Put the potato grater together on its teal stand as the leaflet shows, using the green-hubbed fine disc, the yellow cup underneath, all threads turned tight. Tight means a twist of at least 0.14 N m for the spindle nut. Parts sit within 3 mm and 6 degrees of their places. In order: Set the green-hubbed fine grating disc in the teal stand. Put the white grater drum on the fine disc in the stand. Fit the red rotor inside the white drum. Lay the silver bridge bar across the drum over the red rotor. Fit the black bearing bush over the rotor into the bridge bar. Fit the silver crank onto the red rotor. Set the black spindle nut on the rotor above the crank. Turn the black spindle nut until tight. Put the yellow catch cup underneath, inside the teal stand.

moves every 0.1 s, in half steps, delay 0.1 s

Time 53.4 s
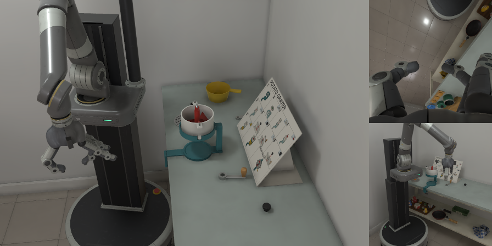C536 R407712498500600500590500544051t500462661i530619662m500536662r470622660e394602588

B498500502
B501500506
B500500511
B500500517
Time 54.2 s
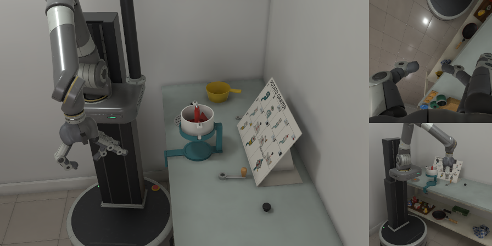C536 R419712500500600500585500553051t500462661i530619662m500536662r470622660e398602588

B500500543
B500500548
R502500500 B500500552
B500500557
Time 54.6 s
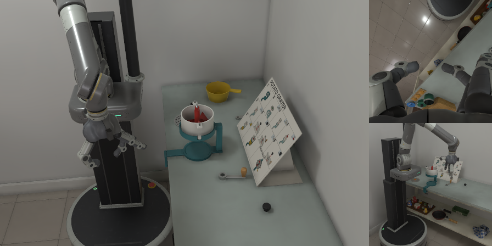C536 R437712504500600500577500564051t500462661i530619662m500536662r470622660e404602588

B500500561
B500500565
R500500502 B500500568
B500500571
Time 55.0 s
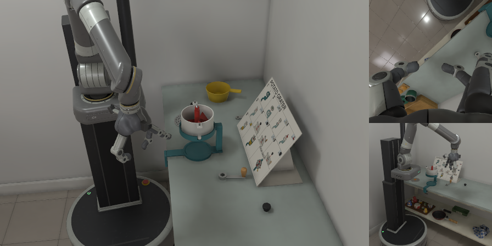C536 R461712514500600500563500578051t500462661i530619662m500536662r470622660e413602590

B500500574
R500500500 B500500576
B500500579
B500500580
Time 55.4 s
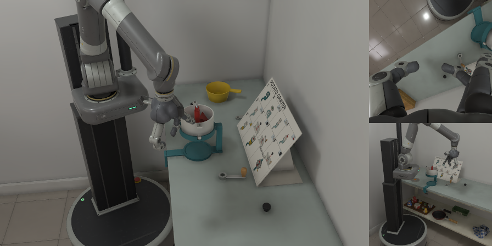C536 R487712531500600500543500590051t500462661i530619662m500536662r470622660e423602594

B500500582
B500500582
B500500583
B500500584
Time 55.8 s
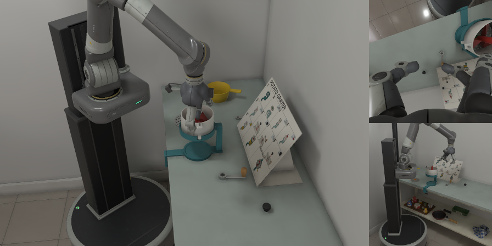C536 R509712556500600500519500598051t500462661i530619662m500536662r470622660e432602600

B500500584
B500500583
B500500582
B500500581
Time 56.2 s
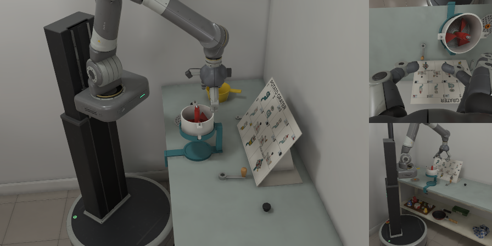C536 R525712587500600500493500600051t500462661i530619662m500536662r470622660e438602609

B500500580
B500500577
B500500574
B500500572
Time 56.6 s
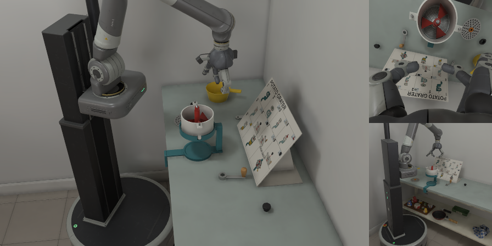C536 R532712618500600500469500595051t500462661i530619662m500536662r470622660e443602619

B500500569
B500500566
B500500561
B500500558
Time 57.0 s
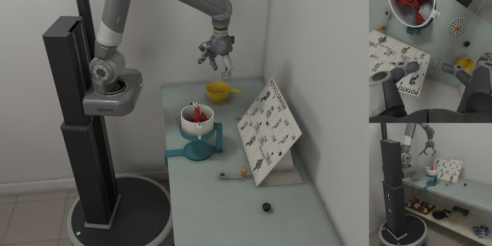C536 R532712646500600500449500586051t500462661i530619662m500536662r470622660e444602628

B500500554
B500500549
R500500498 B500500544
B500500539
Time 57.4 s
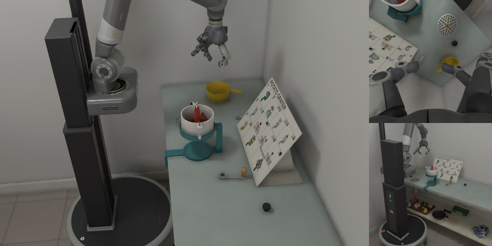C536 R528712667500600500436500577051t500462661i530619662m500536662r470622660e444602635

B500500534
B500500529
B500500524
B500500518
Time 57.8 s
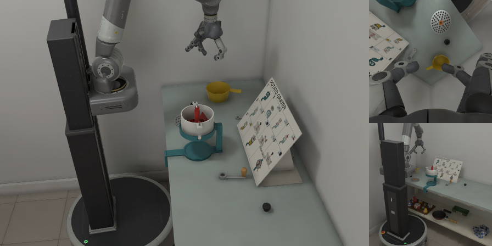C536 R523712680500600500429500570051t500462661i530619662m500536662r470622660e444602639

R502500498 B500500513
B500500507
hold
hold
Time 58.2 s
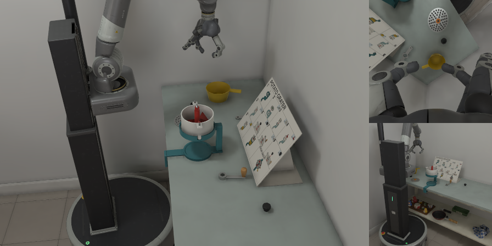C536 R522712684500600500426500568051t500462661i530619662m500536662r470622660e443602640

R508508500
R518520498
R532536497500498500500
R546550497500496500500
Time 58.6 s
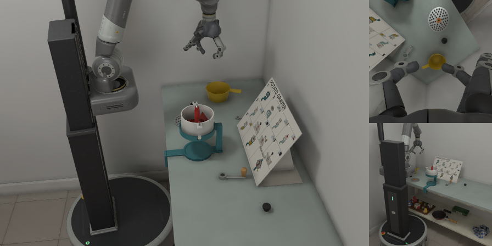C536 R525715683500600500426500567051t500462661i530619662m500536662r470622660e449604640

R560566494498496502500
R570578494496494502500
R574582494494494504500
R574582494494496504500
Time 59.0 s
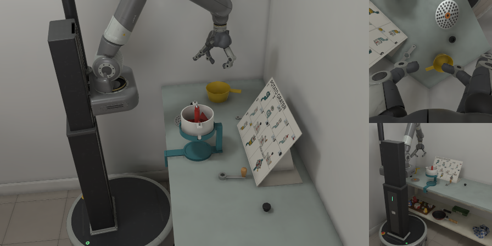C536 R539731682497600497424500565051t500462661i530619662m500536662r470622660e469614642

R572580496492496504500
R572580494492494504500
R572580494492494504500
R574582492492496504500
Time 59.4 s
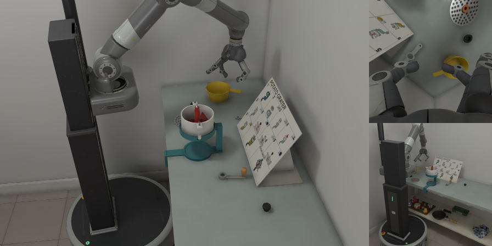C536 R555749681492599491421499562051t500462661i530619662m500536662r470622660e488631647

R572582490494498502500
R572580486496500502500
R566572482498502500500
R556566481498502498500
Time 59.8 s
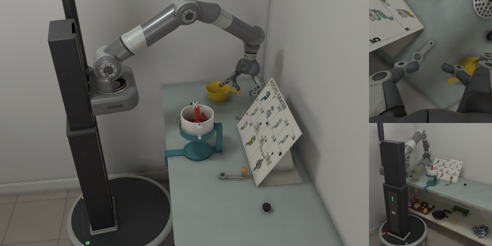C536 R570767678488598487421499561051t500462661i530619662m500536662r470622660e501653651

R542556485498502498500
R528546489500504498500
R514532494
R506518496
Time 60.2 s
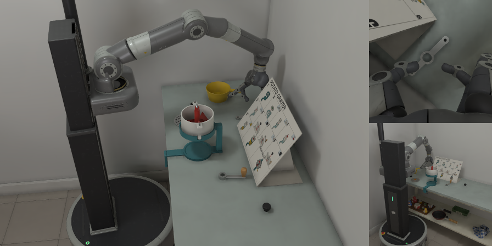C536 R579779675488598486423499563051t500462661i530619662m500536662r470622660e506665651

R500508498
R500504500
hold
hold
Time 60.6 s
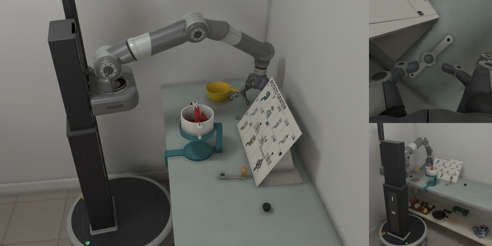C536 R579781674489598487423500563051t500462661i530619662m500536662r470622660e506665651

hold
R500508500
R502520498
R504534498
R504542496
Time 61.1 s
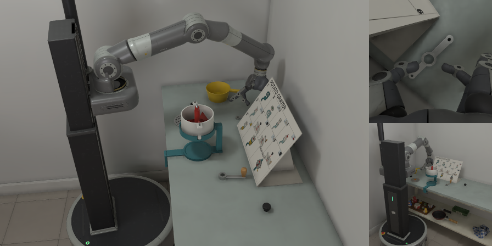C536 R579784674489598487423500563051t500462661i530619662m500536662r470622660e507668652

R504542498
R502538500
R500526500
R498516500
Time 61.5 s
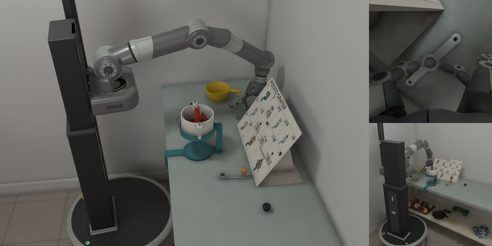C536 R580793674489598486423500563051t500462661i530619662m500536662r470622660e509674652

R500506500
R500504500
hold
hold
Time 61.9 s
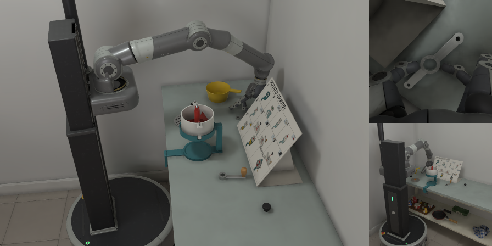C536 R580795674489598487423500563051t500462661i530619662m500536662r470622660e509675652

hold
Rt500505498m500495498r500503497
hold
Rt500505498
Rm500497499
Rm500494499
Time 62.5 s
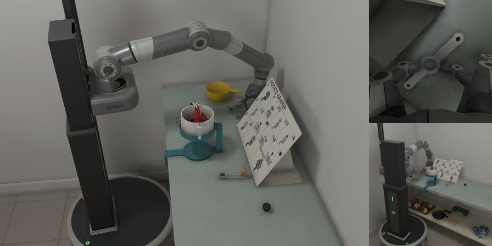C536 R580795674489598487423500563040t500466658i530619662m500530660r470621660e509675652

Rt500496501
Rt500500501m500499500
Rt500506498i500505496m500496498r500502498
Rt500508498i500503498m500498499r500500499
Ri500501499m500497499r500499500
Ri500498501m500495498r500499500
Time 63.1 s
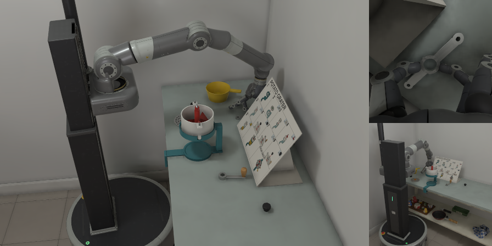C536 R580795674489598487422500563040t500467659i530621660m500530660r470618663e509675652

Ri500497502m500493498r500499500
Rt500506497i500494505m500492497
R500494498i500492506m500491497r500499501
R500484498t500507497i500492506m500490496r500499501
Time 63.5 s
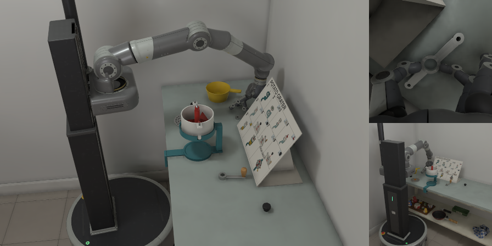C536 R579794674488599487422499563039t500468659i530615665m500531660r470615665e509675652

R494466502i500496503m500489496r500499501
R482446508i500496502m500488495
R462430515500504500500t500508497i500496502m500487495r500498501
R440420520500508500500
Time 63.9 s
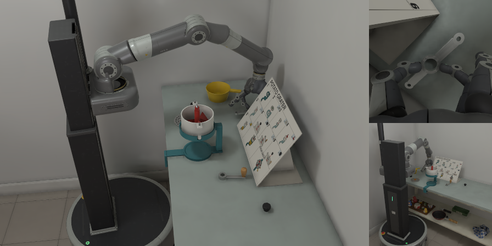C536 R575784676489599487423500564039t500468659i530608669m500530660r470614666e506663651

R426418520500512500500t500509496i500494504m500486494r500498502
R418420512500518500500t500510496i500493504m500485494r500494504
R420422498500524502500t500510495i500493504m500484493r500493505
R424424482500530502500
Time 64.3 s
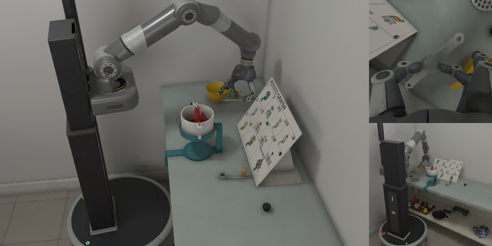C536 R558766678489599489432501574039t500468659i530601673m500530660r470608670e494640649

R427428468500534504500i500495502r500496502
R433432454500538504500r500499500
R440436442500542502500i500496502r500499500
R446440435500544502500i500497501r500496502
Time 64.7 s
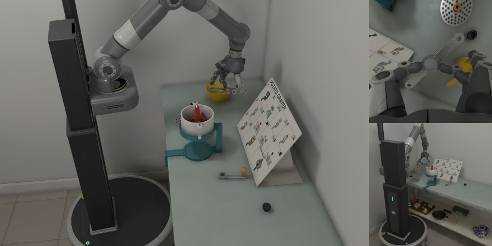C536 R543751668486599493456501590039t500468659i530597675m500531660r470605672e480623642

R450442431500544504500
R452444427500546504500r500495503
R454448423500546502500
R456450423500546502500
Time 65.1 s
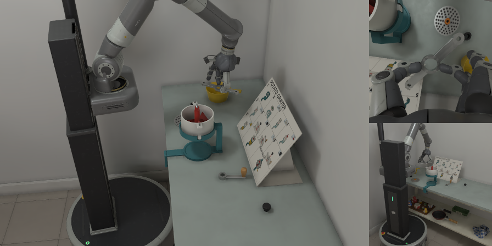C536 R532738653484599499489500599039t500468659i530594676m500530660r470600675e466612635

R456454421498546502500
R458456419498544502500
R458458419500546502500
R456462417500546502500
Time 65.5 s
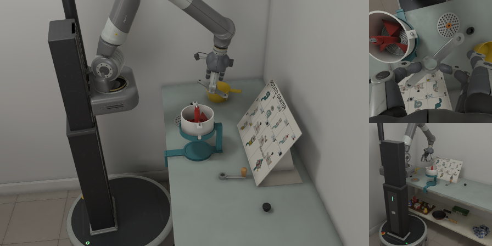C536 R522729635484599504525500597039t500468659i530594676m500530660r470599675e452605631

R456470417500544502500
R456480419500544502500
R458492423498540502500
R462502433498534502500
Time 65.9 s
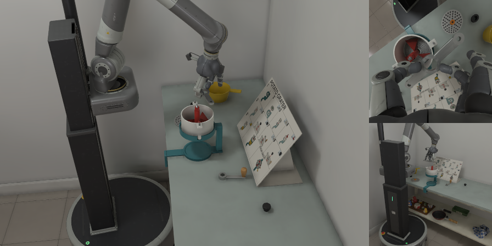C536 R513724617486599510556500583039t500468659i530594676m500530660r470599675e442602628

R469512449500526500500
R477524465500518500500
R487536478498512500500
R496546492
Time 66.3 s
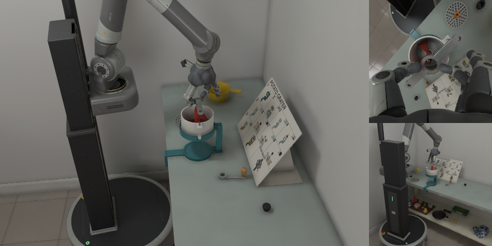C536 R507729608488599512568500573039t500468659i530594676m500530660r470599675e441602626

R500542500
R500528502
R500514500
R500506500
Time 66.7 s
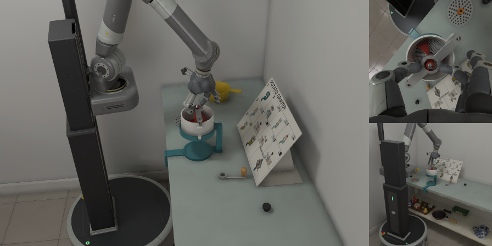C536 R507736608488599511568500573039t500468659i530594676m500530660r470599675e446603625

hold
hold
hold
R500502500500498500500
R500506500500496500500
